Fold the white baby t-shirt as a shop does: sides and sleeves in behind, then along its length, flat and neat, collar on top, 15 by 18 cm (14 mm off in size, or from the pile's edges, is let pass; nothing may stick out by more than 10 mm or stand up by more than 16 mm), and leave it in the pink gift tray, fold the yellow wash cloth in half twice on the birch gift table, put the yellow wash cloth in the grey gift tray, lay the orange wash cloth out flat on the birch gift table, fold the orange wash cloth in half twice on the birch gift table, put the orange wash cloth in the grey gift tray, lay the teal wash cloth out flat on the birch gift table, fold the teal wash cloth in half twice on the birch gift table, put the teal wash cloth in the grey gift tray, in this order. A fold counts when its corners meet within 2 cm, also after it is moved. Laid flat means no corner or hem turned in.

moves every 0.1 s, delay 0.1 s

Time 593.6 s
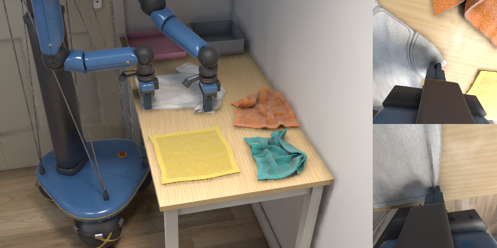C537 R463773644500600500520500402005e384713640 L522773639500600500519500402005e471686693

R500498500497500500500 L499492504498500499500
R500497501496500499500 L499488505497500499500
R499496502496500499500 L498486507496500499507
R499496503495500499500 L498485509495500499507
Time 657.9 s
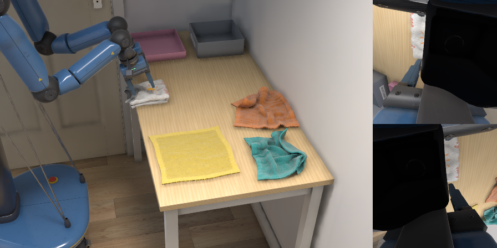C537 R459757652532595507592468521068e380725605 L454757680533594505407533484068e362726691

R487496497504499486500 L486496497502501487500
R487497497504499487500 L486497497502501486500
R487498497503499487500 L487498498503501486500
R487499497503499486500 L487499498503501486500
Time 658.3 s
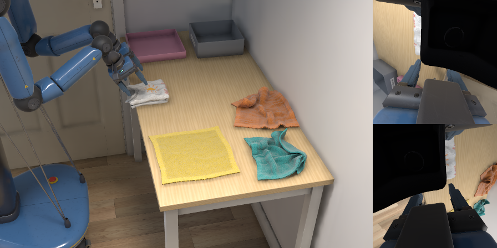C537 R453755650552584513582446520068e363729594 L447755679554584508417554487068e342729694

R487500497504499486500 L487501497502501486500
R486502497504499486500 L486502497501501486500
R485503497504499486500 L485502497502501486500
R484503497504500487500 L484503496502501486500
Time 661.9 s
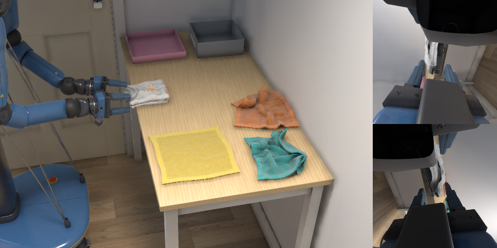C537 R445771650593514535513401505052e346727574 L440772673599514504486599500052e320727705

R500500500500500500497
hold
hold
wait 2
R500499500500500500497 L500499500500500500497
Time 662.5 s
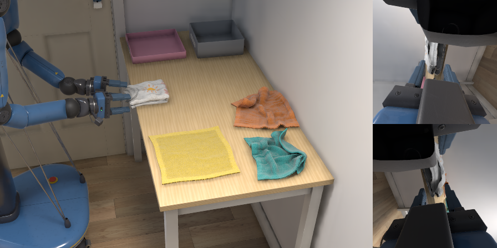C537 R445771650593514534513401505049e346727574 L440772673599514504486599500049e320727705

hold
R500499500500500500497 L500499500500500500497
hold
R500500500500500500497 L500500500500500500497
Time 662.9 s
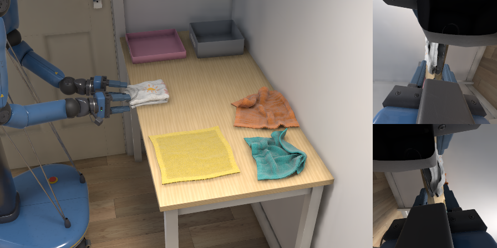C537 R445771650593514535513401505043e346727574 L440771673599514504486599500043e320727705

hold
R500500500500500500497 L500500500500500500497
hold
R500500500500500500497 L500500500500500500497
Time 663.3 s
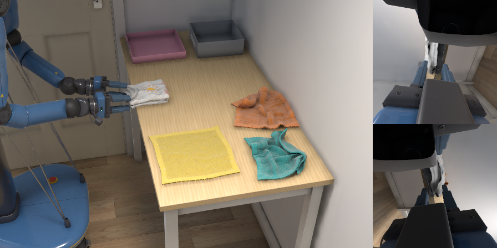C537 R445771650593514535513401505037e346727574 L440771673599514504486599500037e320727705

hold
R500499500500500500497 L500499500500500500497
hold
R499500500500500500497 L500500500500500500497
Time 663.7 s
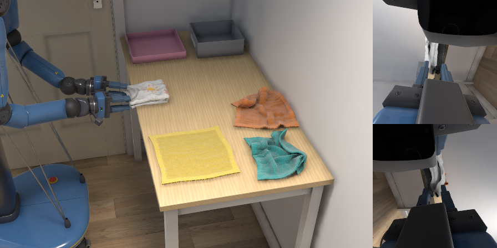C537 R445771650593514535513401505031e345727574 L440771673599514504486599500031e320727705

hold
R500500500500500500497 L500500500500500500497
hold
R500500500500500500497 L499500500500500500497
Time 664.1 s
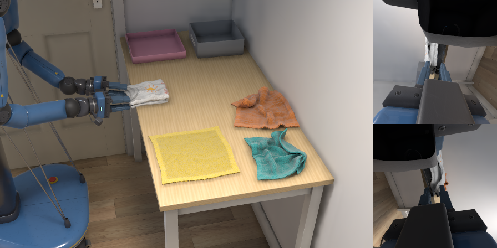C537 R445771650593514535513401505025e346727574 L440771673599514504486599500025e320727705

hold
R500499500500500500497 L500499500500500500497
hold
R500500500500500500497 L500500500500500500497
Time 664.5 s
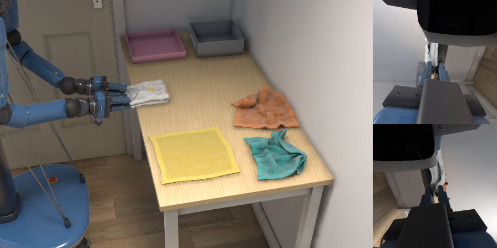C537 R445771650593514535513401505019e345727574 L440771673599514504486599500019e320727705

hold
R500500500500500500497 L500500500500500500497
hold
R500500500500500500497 L500500500500500500497
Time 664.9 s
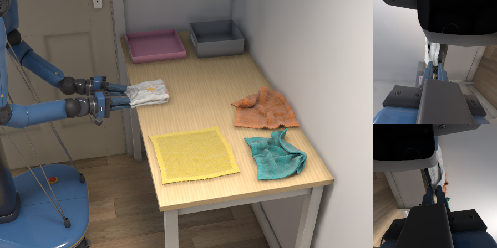C537 R445771650593514535513401505013e346727574 L440771673599514504486599500013e320727705

hold
R500499500500500500497 L500499500500500500497
hold
R500500500500500500497 L500500500500500500497
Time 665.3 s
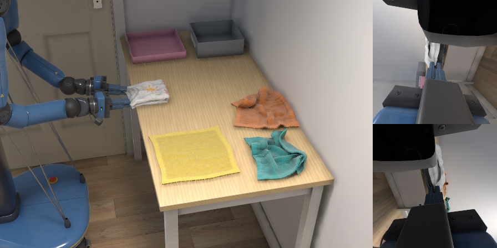C537 R445771650593514535513401505004e346727574 L440771673599514504486599500005e320727705

hold
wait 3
R500499500500500500507 L500499500500500500507
R500498500 L500498500
L499498500
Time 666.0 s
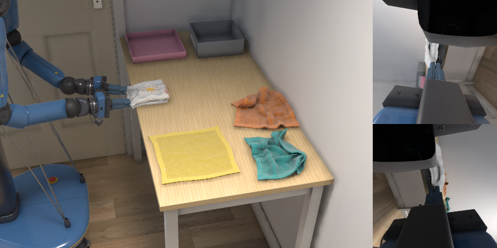C537 R445771650593514535513401505002e346727574 L440771673599514504486599500002e320727705

R500498500 L499497500
hold
R500498500 L500498500
hold
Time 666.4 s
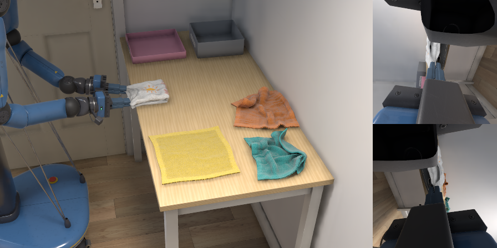C537 R445770650593514535513401505003e345727574 L440770673599514504486599500003e319727705

hold
hold
R499498500 L500497500
R499495500 L500495500
R500492500 L499492500
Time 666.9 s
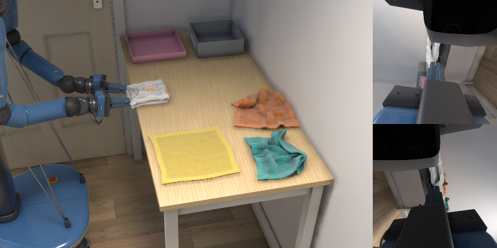C537 R445769650593514535513401505003e345727574 L440769673599514504486599500003e319727706

R500490500 L498490499
R498491499 L498491499
R497492499 L497492500
R497495499 L496495499
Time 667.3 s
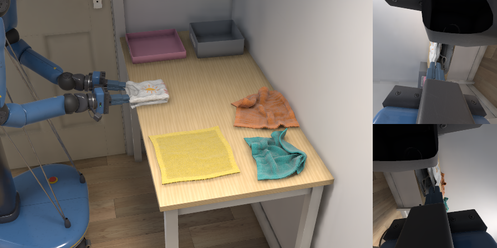C537 R444765650593514535513401505003e344726572 L439765673599514504486599500003e317726707

R497497500 L495497499
R494498499 L493498499
R492499498 L491499498
R492500498 L491500498
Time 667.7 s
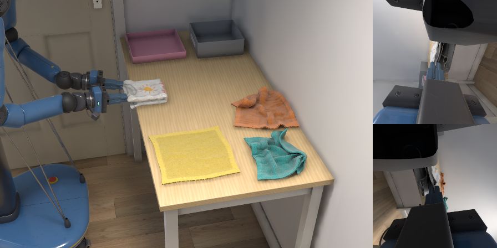C537 R442764649593514534513401505003e343726570 L436765672599514504486599500003e316725709

R494501499 L493501498
R495503499 L495503499
R496506499 L496506499
R498508500 L497508500
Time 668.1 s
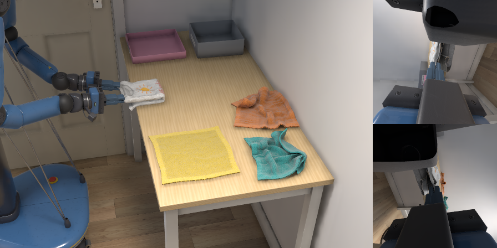C537 R440765649593514535513401505003e343725569 L434766672599514504486599500003e315725710

R499508500 L498509500
R499507500 L499508499
R499506500 L499505499
L500503500
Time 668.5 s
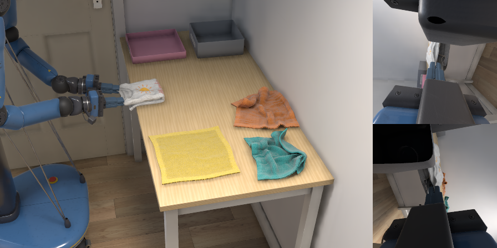C537 R439769649593514535513401505003e344726569 L433769672599514504486599500003e316725710

hold
R500500500
hold
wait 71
R501496500500501501500 L500496500500500501500
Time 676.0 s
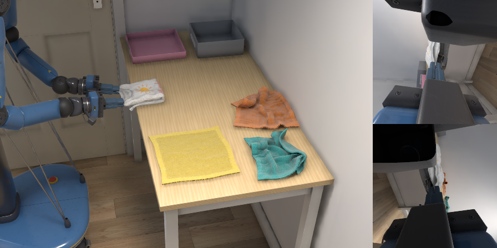C537 R439769649593514535513401505003e344726570 L433770672599514504486599500003e317725710

R502493500499501503500 L501493500500500503500
R502489500498500504500 L503489501499500504500
R503486500498500505500 L504486501499499505500
R504483501498501506500 L504483501500499507500
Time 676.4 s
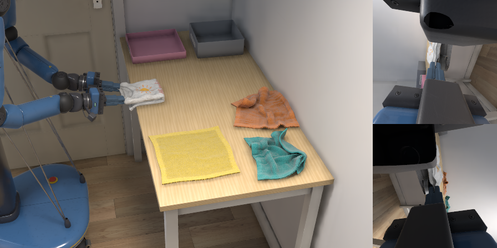C537 R440766649592519534518402507003e343725569 L434766672598519504481598499003e315725711

R505482501498501507500 L505482501500499507500
R505482501497501507500 L505481501500499507500
R505482501497501507500 L506482502500499508500
R506481501497501507500 L506482502499500508500
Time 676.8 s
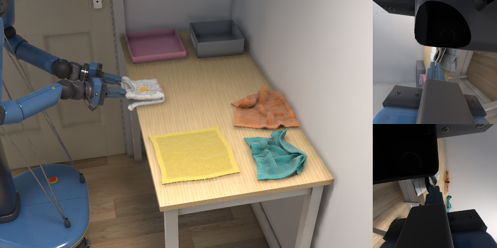C537 R442758649590530531528405510003e342725568 L436758672595529506471596498003e314725710

R507482501497501508500 L507482501499500508500
R507483502497501508500 L507482501500499508500
R507483502498500507500 L507482501500499508500
R507484502498500507500 L507484501499499507500
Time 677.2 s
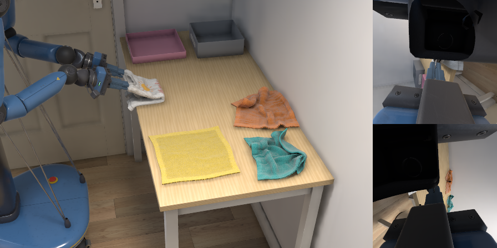C537 R445749650586542529540409513003e343726572 L440749673590542506458591497003e316726707

R506486502498501506500 L506486501499500507500
R504489501498500505500 L505489501500500505500
R504492501498500503500 L504492501500500504500
R502496500
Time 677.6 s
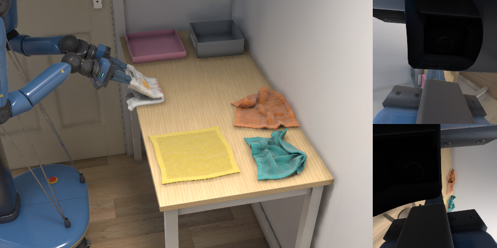C537 R448744651582550527547413516003e346727576 L442744673587550506451587496003e320727704

hold
L500500500
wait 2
R500500500500500501500
hold
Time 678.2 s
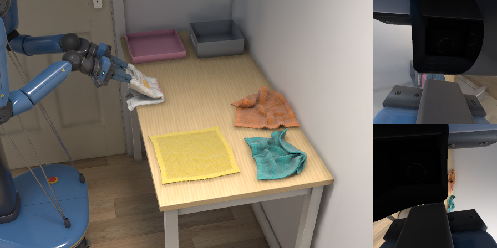C537 R448744651582550527547413516003e346727577 L442744673586550506450587496003e320727704

R501497500500500501500 L500498500500500501500
R501495500500500501500 L500496500500500502500
R500493500499500503500 L500493501500499503500
R500492500498500504500 L500491501500499504500
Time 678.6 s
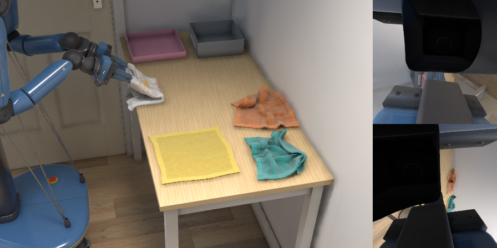C537 R448743651582551527548414516003e346727577 L442743673586551506449586496003e321727703

R500490500498500504500 L500489500499500505500
R500489500499500505500 L500489500500500505500
R500490500499500505500 L500490500500500505500
R500491500498500504500 L500491499499500505500
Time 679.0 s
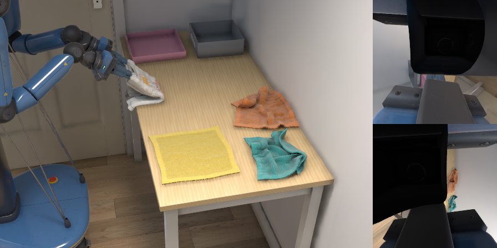C537 R448739651578557526554418518003e349728580 L442739674582557506443582496003e324728702

R500492500499500503500 L500492500
R500495500499500503500 L500494500500500502500
R500497500
L500499500
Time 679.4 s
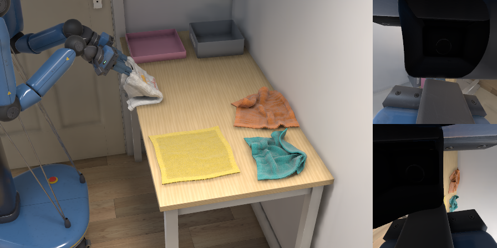C537 R448736651575561525558421519003e351729583 L442736673579561506439579495003e327728700

hold
hold
hold
hold
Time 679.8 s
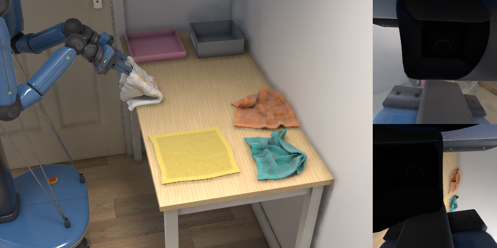C537 R448735651575562525558421520003e352729583 L442736673579561506439579495003e328728700

hold
hold
hold
hold
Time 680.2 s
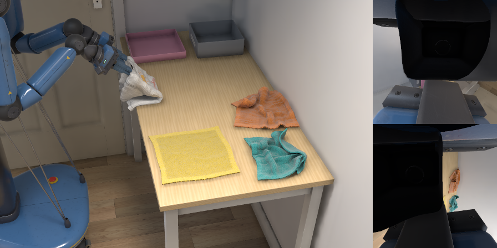C537 R448736651575562525558421520003e352729583 L442736673579561506439579495003e328728700

hold
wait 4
R502496500501501501500 L503496501499500501500
R506492501502501502500 L506492501498500502500
R510489502502501504500 L510489502497499503500
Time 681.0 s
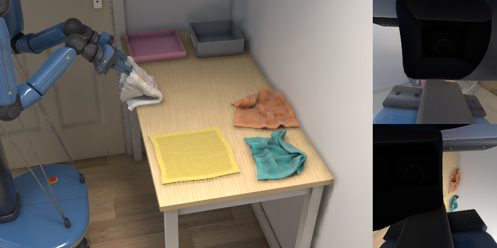C537 R448735651575562525559421519003e352729584 L443735673578562506438579495003e328729699

R513488503502501505500 L513487503496498504500
R516487503502502506500 L516487504495498505500
R519488504502502507500 L519488504495499505500
R521490504501501506500 L521490504497499505500
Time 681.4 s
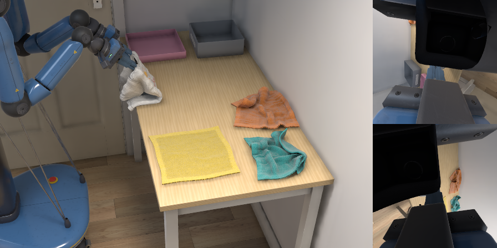C537 R454730652571566525565425515003e359729591 L448730675575566503434574489003e338729695

R521492504500500505500 L521492504498499504500
R520494504499500504500 L520494504499500504500
R519495504499500504500 L519495504500500504500
R515497503 L515497503500500503500
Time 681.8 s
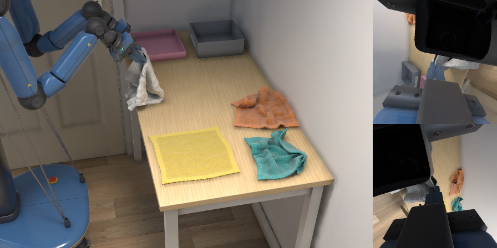C537 R464726654565572525571431514003e373727601 L458726677569572501429569486003e354727691

R511499502500500502500 L510498502499500502500
R505499501 L505499501
L501499501500500500500
hold
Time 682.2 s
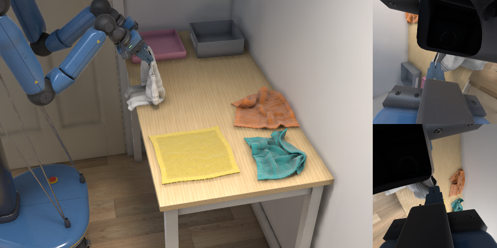C537 R468726654563574525573433514003e376726602 L462726677567574501427567485003e358727691

hold
L500500499
hold
R500500500
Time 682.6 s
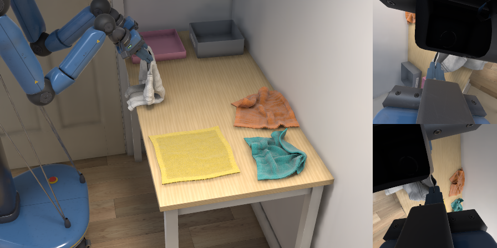C537 R468725654563574525573433514003e376726602 L462725677568574501427567485003e358727691

hold
hold
R498500500 L498500500 B501500500
R497500500 L497500500 B503500500
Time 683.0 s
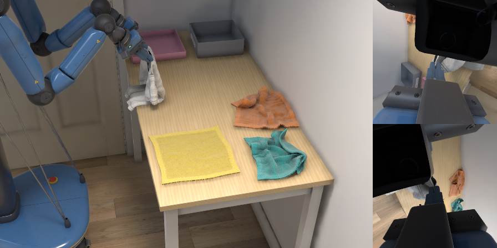C537 R468725654563574525573433514003e376726602 L462725677568574501427567485003e358727691

R496500499 L496500499 B504500500
R495500499 L495500499 B505500500
R494500498 L494500498 B507500500
R492500498 L492500498 B509500500
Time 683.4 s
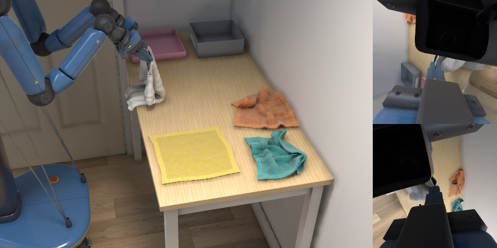C537 R468726655563574525573433514003e376727602 L462726677568574501427567485003e358727691

R491500498 L491500498 B509500500
R490500498 L490500498 B510500500
R488500497 L488500497 B512500500
R487500497 L487500497 B513500500
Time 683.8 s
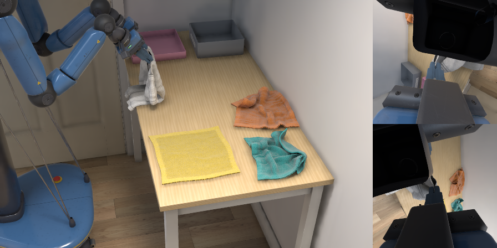C537 R468726654563574525573433514003e378728601 L462725677568574501427567485003e359728693

R487500497 L487500497 B513500500
R486500497 L487499497 B514500500
R485500497 L485500497 B515501500
R485500497 L484500497 B516501501
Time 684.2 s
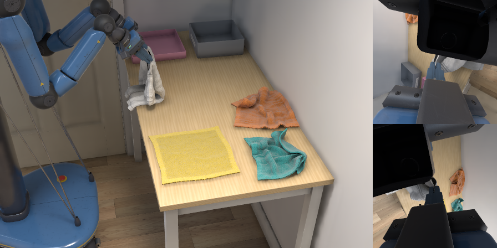C537 R468726654563574525573433514003e379728599 L462725677568574501427567485003e360728694

R485500497 L484500497 B516500501
R484500497 L484500496 B516500500
R483500496 L485500496 B516500500
R483499495 L484500496 B516500500
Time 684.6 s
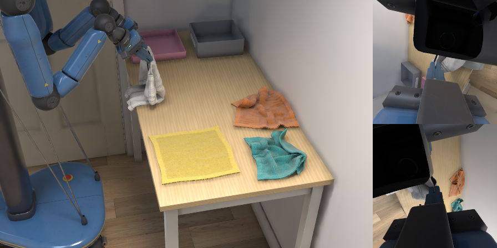C537 R468726655563574525573433515003e381729598 L462725677568574501427567485003e361729697

R484500496 L484500496 B517500500
R484500497 L484500496 B516500500
R485500497 L484500497 B516500500
R485500497 L485500497 B515500500
